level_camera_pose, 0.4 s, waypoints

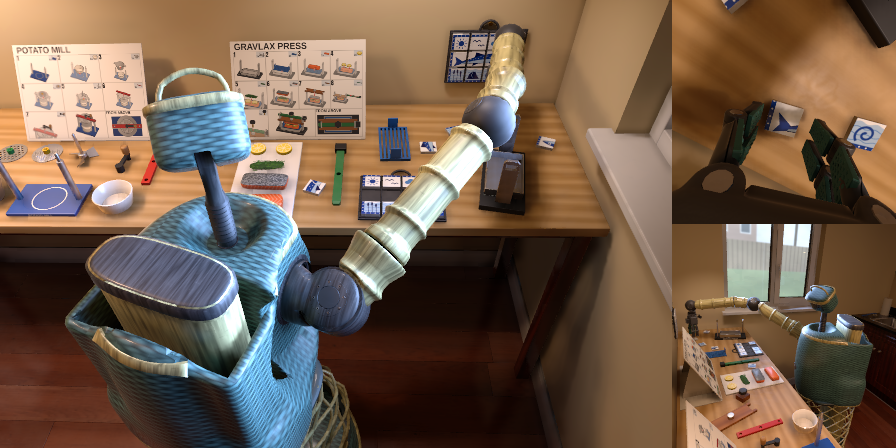R 470 939 1431, 0 100 0, -97 0 -24, 62. Base. Camera 997, -3 71 70, 100 4 0
R618735608500600500403500476062 B500500500

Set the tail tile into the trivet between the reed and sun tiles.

R617744608500600500403500476062
